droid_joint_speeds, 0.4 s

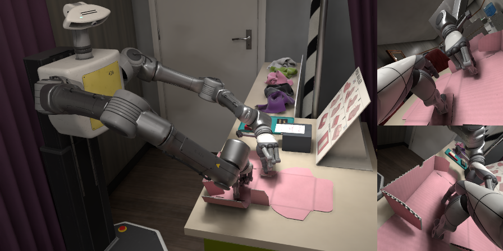R joints 92 39 -125 70 -4 41 79, 672 -64 856, 0 1 -100, -8 100 1, 30, tips 15 19 122, 16 83 123, 7 47 80, -11 43 71. L joints 52 40 -53 87 99 -23 -36, 747 29 889, 27 -53 -80, -37 71 -59, 31, tips 14 -18 123, 16 -83 123, 7 -47 80, -11 -43 71. Torso joints 692. Base. Camera 995 -1055 1581, -41 81 -41, 91 42 -7

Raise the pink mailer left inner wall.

[0.00, 0.00, 0.00, 0.00, 0.00, 0.00, 0.00, 0.65, 0.000, 0.000, 0.000, 0.000, 0.000, 0.000, 0.000, 0.000, 0.000, 0.000, 0.000, 0.000, 0.16, 0.45, -0.26, 0.31, -0.36, -0.04, 0.71, 0.70, 0.001, -0.003, -0.002, 0.000, 0.000, 0.000, 0.000, 0.000, 0.000, 0.000, 0.000, 0.000, -0.002, 0.000, 0.000, 0.000]
